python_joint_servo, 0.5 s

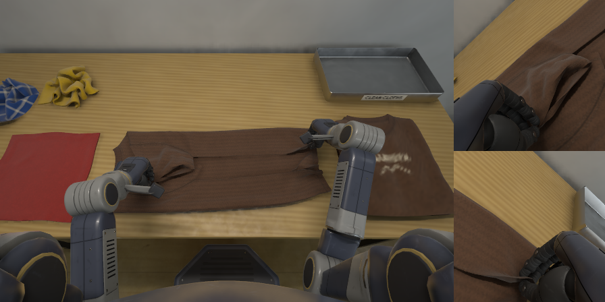R joints 10 7 6 103 10 -74 -16, 474 -274 836, 0 0 -100, 100 0 0, 1, tips 15 41 123, 21 57 126, 4 57 125, -14 62 124, -30 62 111. L joints 5 -23 5 128 9 -68 -11, 340 228 845, 0 0 -100, -100 1 0, 0, tips 16 -45 122, 22 -60 127, 4 -52 124, -14 -61 123, -30 -62 111. Torso joints 605. Base. Head 0 60. Camera 98 0 1449, 50 0 -87, 0 -100 0
right.servo_j([0.173, 0.115, 0.111, 1.796, 0.166, -1.291, -0.282])
right.gripper.move(0.001)
right.move_thumb(0.015, 0.041, 0.123)
right.move_index(0.021, 0.057, 0.126)
right.move_middle(0.004, 0.057, 0.125)
right.move_ring(-0.014, 0.062, 0.124)
right.move_little(-0.030, 0.062, 0.111)
left.servo_j([0.096, -0.403, 0.096, 2.231, 0.155, -1.194, -0.189])
left.gripper.move(0.000)
left.move_thumb(0.016, -0.045, 0.122)
left.move_index(0.022, -0.060, 0.127)
left.move_middle(0.004, -0.052, 0.124)
left.move_ring(-0.014, -0.061, 0.123)
left.move_little(-0.030, -0.062, 0.111)
torso.move(0.605)
base.move(0.000, 0.000, 0.000)
head.move(0.000, 1.050)

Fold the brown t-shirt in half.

right.servo_j([0.178, 0.131, 0.114, 1.843, 0.166, -1.354, -0.279])
right.gripper.move(0.039)
right.move_thumb(0.015, 0.020, 0.124)
right.move_index(0.021, 0.074, 0.125)
right.move_middle(0.004, 0.074, 0.125)
right.move_ring(-0.013, 0.073, 0.122)
right.move_little(-0.028, 0.076, 0.110)
left.servo_j([0.094, -0.378, 0.096, 2.276, 0.149, -1.264, -0.177])
left.gripper.move(0.039)
left.move_thumb(0.015, -0.020, 0.124)
left.move_index(0.021, -0.074, 0.125)
left.move_middle(0.004, -0.073, 0.125)
left.move_ring(-0.012, -0.074, 0.121)
left.move_little(-0.027, -0.076, 0.110)
head.move(-0.001, 1.051)
